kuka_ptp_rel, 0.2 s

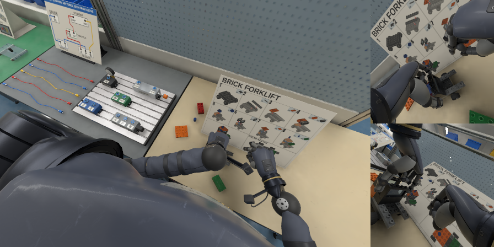R joints -28 28 -14 121 64 -12 -49, 389 -121 905, 53 37 -77, 63 44 64, 0, tips 21 44 80, 18 47 124, 6 44 75, -10 40 66, -22 39 59. L joints 3 8 -58 119 -24 -93 53, 348 -18 887, 1 -1 -100, -100 2 -1, 52, tips 15 -1 124, 15 -92 125, 6 -44 70, -10 -40 62, -22 -40 56. Torso joints 801. Base. Head 25 62. Camera 109 27 1493, 42 20 -88, 42 -91 0

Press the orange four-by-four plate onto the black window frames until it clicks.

R: PTP_REL {A1 0.05, A2 0.00, A3 -0.01, A4 -0.04, A5 0.02, A6 -0.01, A7 0.01}
L: PTP_REL {A1 0.02, A2 -0.02, A3 0.02, A4 -0.05, A5 0.03, A6 0.01, A7 -0.01}
L: GRIP(51.5)
L: SET_index({index_x 0.3, index_y 1.0, index_z 0.0})
L: SET_middle({middle_x 0.0, middle_y -0.2, middle_z 2.4})
L: SET_ring({ring_x 0.1, ring_y 0.2, ring_z 1.3})
